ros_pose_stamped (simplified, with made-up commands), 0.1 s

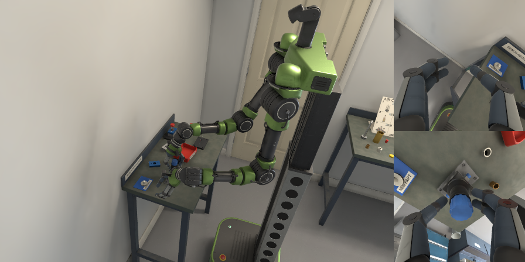R 546 112 972, -5 -5 -100, -68 -73 7, 45, tips 0 -32 145, 12 31 147, -12 31 147. L 530 385 1043, 61 22 -77, 46 -88 11, 40, tips 0 29 145, 12 -28 147, -12 -28 147. Base. Camera 173 1297 2094, 18 -80 -57, -96 -27 9
right_pose: {position: {x: 0.5465, y: 0.1118, z: 0.9718}, orientation: {x: 0.931, y: -0.363, z: -0.013, w: 0.032}}
right_gripper: {position: 0.0452}
right_thumb: {thumb_x: 0.0000, thumb_y: -0.0316, thumb_z: 0.1455}
right_index: {index_x: 0.0115, index_y: 0.0307, index_z: 0.1466}
right_middle: {middle_x: -0.0115, middle_y: 0.0307, middle_z: 0.1466}
left_pose: {position: {x: 0.5297, y: 0.3847, z: 1.0433}, orientation: {x: -0.908, y: -0.242, z: -0.341, w: 0.028}}
left_gripper: {position: 0.0397}
left_thumb: {thumb_x: 0.0000, thumb_y: 0.0288, thumb_z: 0.1452}
left_index: {index_x: 0.0115, index_y: -0.0280, index_z: 0.1466}
left_middle: {middle_x: -0.0115, middle_y: -0.0280, middle_z: 0.1466}
base: {forward: 0.0000, left: 0.0000, turn_left: 0.000}

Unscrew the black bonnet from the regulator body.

right_pose: {position: {x: 0.5464, y: 0.1127, z: 0.9717}, orientation: {x: 0.931, y: -0.363, z: -0.013, w: 0.032}}
right_gripper: {position: 0.0357}
right_thumb: {thumb_x: 0.0000, thumb_y: -0.0236, thumb_z: 0.1455}
right_index: {index_x: 0.0115, index_y: 0.0227, index_z: 0.1466}
right_middle: {middle_x: -0.0115, middle_y: 0.0227, middle_z: 0.1466}
left_pose: {position: {x: 0.5298, y: 0.3846, z: 1.0432}, orientation: {x: -0.908, y: -0.242, z: -0.341, w: 0.028}}
left_gripper: {position: 0.0395}
left_thumb: {thumb_x: 0.0000, thumb_y: 0.0290, thumb_z: 0.1453}
left_index: {index_x: 0.0115, index_y: -0.0277, index_z: 0.1462}
left_middle: {middle_x: -0.0115, middle_y: -0.0277, middle_z: 0.1462}
base: {forward: 0.0001, left: -0.0002, turn_left: 0.000}
